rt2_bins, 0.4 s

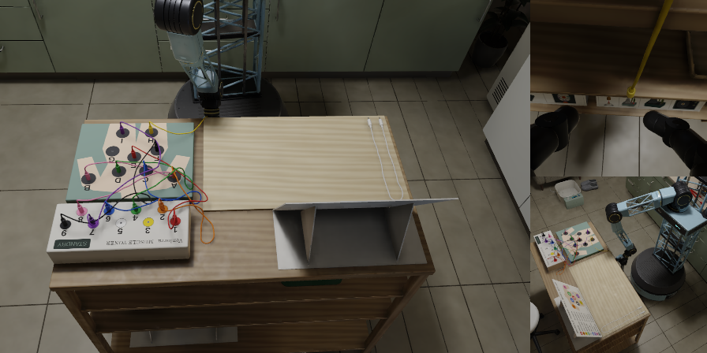R 513 -137 510, 57 -7 -82, -12 -99 0, 68, tips 0 -54 176, 30 121 161, 0 37 178, -30 121 160. Base. Camera 1691 -246 1970, -58 16 -80, 19 98 6

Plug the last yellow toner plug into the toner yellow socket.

0 128 128 128 128 128 128 193 128 138 128 128 128 128 128 120 128 128 128 128 128 128 128
